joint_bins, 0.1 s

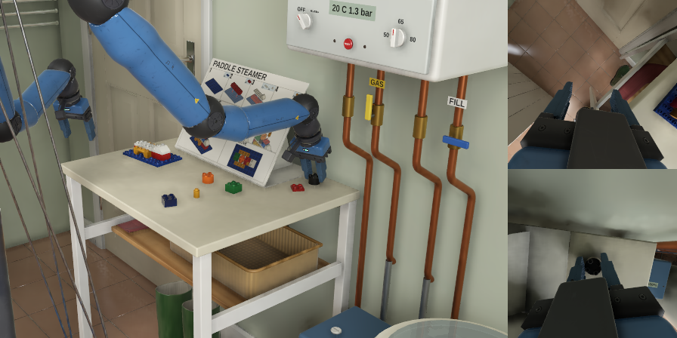R joints 14 35 56 7 -68 -19, 705 -348 24, 39 2 -92, 5 -100 0, 32. L joints 21 8 100 0 -88 -1, 526 383 42, 32 12 -94, 33 -94 -1, 72. Torso joints 678. Base. Camera -801 -1161 677, 78 52 -35, 56 -82 2

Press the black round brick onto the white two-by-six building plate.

128 128 128 128 128 128 0 128 128 128 128 128 128 196 128 128 128 128
